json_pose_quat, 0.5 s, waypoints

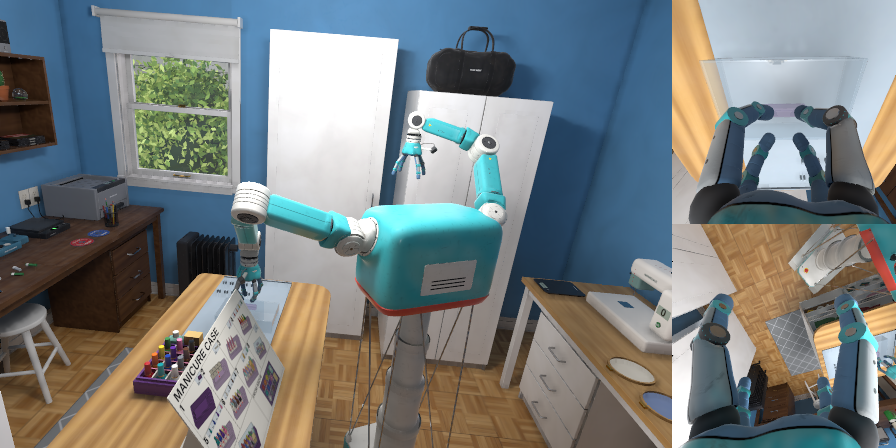R 394 -141 523, 0 0 -100, 0 100 0, 126, tips 0 -73 123, 72 0 123, 0 72 123, -72 0 123. L 247 544 109, -1 1 -100, -33 94 1, 35, tips 0 25 123, 24 0 123, 0 -24 123, -24 0 123. Base. Camera -978 747 824, 87 -37 -33, -36 -93 8
{"right": {"position": [0.394, -0.141, 0.523], "rotation": [0.001, 0.000, -1.000, -0.001], "gripper": 0.126, "thumb": [0.000, -0.073, 0.123], "index": [0.072, 0.000, 0.123], "middle": [0.000, 0.072, 0.123], "ring": [-0.072, 0.000, 0.123]}, "left": {"position": [0.247, 0.544, 0.109], "rotation": [0.003, 0.169, -0.986, -0.006], "gripper": 0.035, "thumb": [0.000, 0.025, 0.123], "index": [0.024, 0.000, 0.123], "middle": [0.000, -0.024, 0.123], "ring": [-0.024, 0.000, 0.123]}, "base": [0.000, 0.000, 0.000]}

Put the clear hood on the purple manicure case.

{"right": {"rotation": [0.002, 0.000, -1.000, -0.001]}, "left": {"position": [0.247, 0.544, 0.069], "gripper": 0.038, "thumb": [0.000, 0.026, 0.123], "index": [0.025, 0.000, 0.123], "middle": [0.000, -0.026, 0.123], "ring": [-0.026, 0.000, 0.123]}}
